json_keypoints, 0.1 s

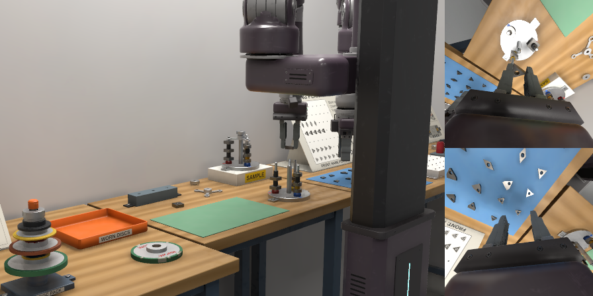R 243 -403 90, 1 0 -100, -67 74 0, 48. L 274 -162 152, 0 0 -100, 85 53 0, 26. Base. Camera -811 1201 446, 70 -70 -17, -71 -71 0
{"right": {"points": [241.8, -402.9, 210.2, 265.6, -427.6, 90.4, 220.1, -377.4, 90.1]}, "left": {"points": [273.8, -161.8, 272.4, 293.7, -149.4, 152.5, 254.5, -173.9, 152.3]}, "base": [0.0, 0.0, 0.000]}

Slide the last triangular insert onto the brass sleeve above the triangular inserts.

{"right": {"points": [242.6, -402.8, 210.0, 266.2, -427.8, 90.1, 220.8, -377.6, 89.8]}, "left": {"points": [270.0, -180.5, 268.6, 285.2, -171.9, 148.5, 253.7, -190.1, 148.7]}, "base": [0.1, 0.0, 0.000]}
